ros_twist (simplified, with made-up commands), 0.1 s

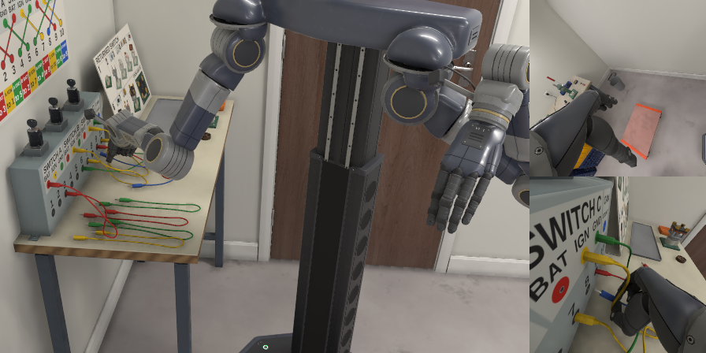R 74 -697 35, 17 -37 -91, -91 -41 0, 0, tips 17 37 107, 19 51 108, 6 45 62, -10 43 56, -22 42 51. L 266 367 406, 0 0 -100, -100 0 0, 96, tips 15 12 123, 21 -106 124, 4 -106 125, -13 -107 122, -28 -104 102. Base. Camera 1074 550 885, -72 -48 -50, -58 81 5

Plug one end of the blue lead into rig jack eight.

right_twist: {linear: {x: -0.001, y: -0.024, z: -0.039}, angular: {x: -0.12, y: -0.03, z: 0.00}}
right_gripper: {position: 0.000}
right_thumb: {thumb_x: 0.000, thumb_y: 0.000, thumb_z: 0.000}
right_index: {index_x: 0.000, index_y: 0.000, index_z: 0.000}
right_middle: {middle_x: 0.000, middle_y: 0.000, middle_z: 0.000}
right_ring: {ring_x: 0.000, ring_y: 0.000, ring_z: 0.000}
right_little: {little_x: 0.000, little_y: 0.000, little_z: 0.000}
left_twist: {linear: {x: 0.000, y: 0.000, z: 0.000}, angular: {x: 0.00, y: 0.00, z: 0.00}}
left_gripper: {position: 0.096}
left_thumb: {thumb_x: 0.000, thumb_y: 0.000, thumb_z: 0.000}
left_index: {index_x: 0.000, index_y: 0.000, index_z: 0.000}
left_middle: {middle_x: 0.000, middle_y: 0.000, middle_z: 0.000}
left_ring: {ring_x: 0.000, ring_y: 0.000, ring_z: 0.000}
left_little: {little_x: 0.000, little_y: 0.000, little_z: 0.000}
cmd_vel: {linear: {x: 0.000, y: 0.000}, angular: {z: 0.00}}
